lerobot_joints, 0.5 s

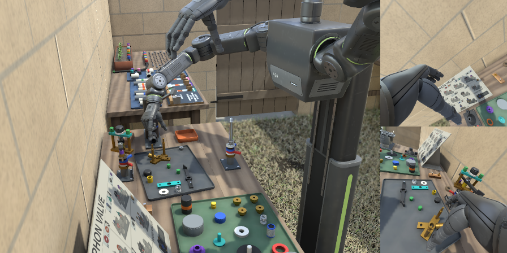R joints 71 55 -93 86 112 -40 -23, 533 -206 961, -21 23 -95, 74 68 0, 60, tips 13 -10 103, 12 89 104, 6 36 62, -8 33 56, -18 33 50. L joints 152 53 -130 85 107 -72 24, 542 339 1383, 0 0 -100, -100 0 0, 81, tips 13 10 103, 18 -89 104, 3 -90 105, -11 -90 102, -24 -88 86. Torso joints 833. Base. Camera 745 993 1522, -25 -88 -40, -96 28 -3
{"right_j1.pos": 70.8, "right_j2.pos": 55.0, "right_j3.pos": -92.6, "right_j4.pos": 86.0, "right_j5.pos": 112.2, "right_j6.pos": -39.8, "right_j7.pos": -23.0, "right_grip.pos": 75, "right_thumb_x.pos": 12.5, "right_thumb_y.pos": -10.2, "right_thumb_z.pos": 103.0, "right_index_x.pos": 12.5, "right_index_y.pos": 89.1, "right_index_z.pos": 103.5, "right_middle_x.pos": 5.6, "right_middle_y.pos": 36.3, "right_middle_z.pos": 62.3, "right_ring_x.pos": -8.4, "right_ring_y.pos": 33.5, "right_ring_z.pos": 55.7, "right_little_x.pos": -18.3, "right_little_y.pos": 33.0, "right_little_z.pos": 49.5, "left_j1.pos": 152.4, "left_j2.pos": 52.9, "left_j3.pos": -130.4, "left_j4.pos": 85.2, "left_j5.pos": 107.4, "left_j6.pos": -72.4, "left_j7.pos": 24.2, "left_grip.pos": 100, "left_thumb_x.pos": 12.6, "left_thumb_y.pos": 10.3, "left_thumb_z.pos": 103.3, "left_index_x.pos": 17.7, "left_index_y.pos": -89.0, "left_index_z.pos": 104.3, "left_middle_x.pos": 3.3, "left_middle_y.pos": -89.5, "left_middle_z.pos": 105.3, "left_ring_x.pos": -10.5, "left_ring_y.pos": -90.1, "left_ring_z.pos": 102.1, "left_little_x.pos": -23.6, "left_little_y.pos": -87.9, "left_little_z.pos": 85.7, "t1.pos": 833.0, "forward.pos": 0.0, "left.pos": 0.0, "turn_left.pos": 0.0}

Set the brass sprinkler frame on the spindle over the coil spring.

{"right_j1.pos": 72.9, "right_j2.pos": 54.4, "right_j3.pos": -95.1, "right_j4.pos": 83.6, "right_j5.pos": 110.6, "right_j6.pos": -36.7, "right_j7.pos": -17.6, "right_grip.pos": 75, "right_thumb_x.pos": 12.3, "right_thumb_y.pos": -10.6, "right_thumb_z.pos": 103.2, "right_index_x.pos": 12.3, "right_index_y.pos": 88.8, "right_index_z.pos": 103.7, "right_middle_x.pos": 5.6, "right_middle_y.pos": 36.4, "right_middle_z.pos": 61.8, "right_ring_x.pos": -8.4, "right_ring_y.pos": 33.4, "right_ring_z.pos": 55.6, "right_little_x.pos": -17.9, "right_little_y.pos": 33.1, "right_little_z.pos": 48.8, "left_j1.pos": 152.4, "left_j2.pos": 52.9, "left_j3.pos": -130.4, "left_j4.pos": 85.2, "left_j5.pos": 107.4, "left_j6.pos": -72.5, "left_j7.pos": 24.2, "left_grip.pos": 100, "left_thumb_x.pos": 12.6, "left_thumb_y.pos": 10.3, "left_thumb_z.pos": 103.3, "left_index_x.pos": 17.7, "left_index_y.pos": -89.0, "left_index_z.pos": 104.3, "left_middle_x.pos": 3.3, "left_middle_y.pos": -89.5, "left_middle_z.pos": 105.3, "left_ring_x.pos": -10.5, "left_ring_y.pos": -90.1, "left_ring_z.pos": 102.1, "left_little_x.pos": -23.6, "left_little_y.pos": -87.9, "left_little_z.pos": 85.7, "t1.pos": 832.7, "forward.pos": 0.2, "left.pos": -0.1, "turn_left.pos": 0.0}
